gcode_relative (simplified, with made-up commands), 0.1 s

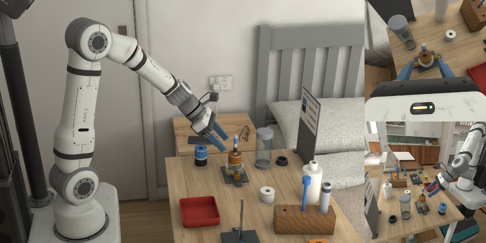R 534 146 907, 62 -22 -76, -35 -94 -1, 66. Camera 211 -1063 1612, 14 88 -45, 99 -17 -3

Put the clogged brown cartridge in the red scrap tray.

G91 G1 X1.3 Y0.1 Z0.2
